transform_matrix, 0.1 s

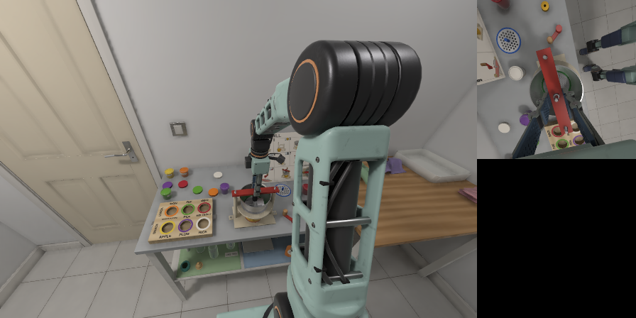R 471 -12 1046, 0 0 -100, -100 0 0, 29. Base. Camera 7 124 1557, 80 -10 -59, -13 -99 0
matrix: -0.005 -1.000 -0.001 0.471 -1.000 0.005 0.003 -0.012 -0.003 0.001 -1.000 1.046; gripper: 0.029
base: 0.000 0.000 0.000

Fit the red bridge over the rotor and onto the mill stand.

matrix: -0.005 -1.000 0.000 0.471 -1.000 0.005 0.003 -0.012 -0.003 0.000 -1.000 1.044; gripper: 0.020
